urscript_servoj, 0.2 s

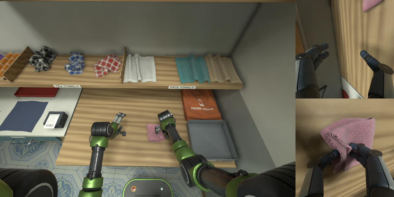R joints -15 11 63 -18 -80 -70, 493 -91 23, 0 37 -93, 1 93 37, 21, tips 0 -20 145, 12 19 146, -12 17 146. L joints -1 -16 116 5 -86 -19, 487 167 211, 76 -29 -58, -54 20 -81, 79, tips 0 48 145, 12 -48 147, -12 -48 147. Torso joints 806. Base. Head 0 54. Camera 105 0 1002, 58 0 -81, 0 -100 0
servoj([-0.2702, 0.1911, 1.1018, -0.3155, -1.3904, -1.2217]) # right
rq_move(213) # right
set_thumb([0.000, -0.020, 0.145]) # right
set_index([0.012, 0.019, 0.146]) # right
set_middle([-0.012, 0.017, 0.146]) # right
servoj([-0.0162, -0.2869, 2.0286, 0.0844, -1.5013, -0.3396]) # left
rq_move(96) # left
set_thumb([0.000, 0.048, 0.145]) # left
set_index([0.012, -0.048, 0.147]) # left
set_middle([-0.012, -0.048, 0.147]) # left
set_torso([0.806])
set_base([0.000, 0.000, 0.0000])
set_head([-0.0009, 0.9507])

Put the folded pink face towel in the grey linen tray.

servoj([-0.2521, 0.1842, 1.1041, -0.2725, -1.3665, -1.2466]) # right
rq_move(247) # right
set_thumb([0.000, -0.017, 0.145]) # right
set_index([0.012, 0.014, 0.146]) # right
set_middle([-0.012, 0.013, 0.146]) # right
rq_move(95) # left
set_index([0.012, -0.047, 0.147]) # left
set_middle([-0.012, -0.047, 0.147]) # left
set_head([0.0003, 0.9507])
